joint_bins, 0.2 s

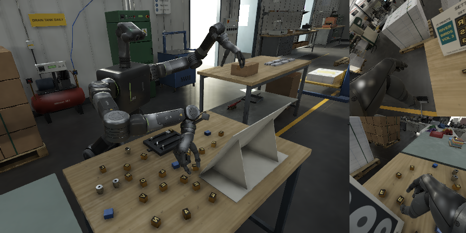R joints 86 38 -87 93 44 -115 165, 569 -303 82, 48 -15 -86, -30 -95 0, 24, tips 15 20 124, 15 74 125, 7 43 74, -10 40 66, -21 39 60. L joints 105 52 -56 86 73 -100 27, 540 339 356, 0 0 -100, -100 1 0, 96, tips 15 12 123, 21 -106 124, 4 -106 125, -13 -107 122, -28 -104 102. Torso joints 245. Base. Camera 823 -905 612, -43 79 -42, 88 46 -4

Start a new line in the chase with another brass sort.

131 114 118 94 141 128 149 63 128 128 128 128 128 128 128 128 128 128 128 128 128 128 128 128 128 128 128 128 128 128 255 128 128 128 128 128 128 128 128 128 128 128 128 128 128 128 128 128 128 128
